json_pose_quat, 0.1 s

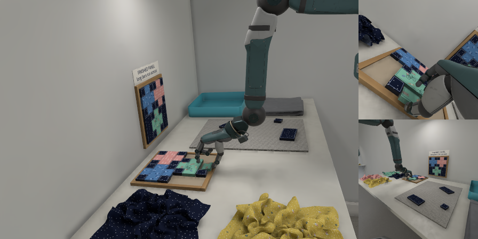R 609 -145 37, 29 -2 -96, 89 -36 28, 27, tips 15 18 124, 15 75 126, 6 44 74. Base. Camera 685 837 518, 0 -95 -30, -99 3 -10
{"arm": {"position": [0.609, -0.145, 0.037], "rotation": [0.090, 0.816, 0.559, 0.116], "gripper": 0.027, "thumb": [0.015, 0.018, 0.124], "index": [0.015, 0.075, 0.126], "middle": [0.006, 0.044, 0.074]}, "base": [0.000, 0.000, 0.000]}

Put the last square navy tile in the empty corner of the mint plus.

{"arm": {"position": [0.614, -0.147, 0.037], "rotation": [0.090, 0.817, 0.558, 0.115], "thumb": [0.016, 0.018, 0.124], "middle": [0.006, 0.044, 0.073]}}
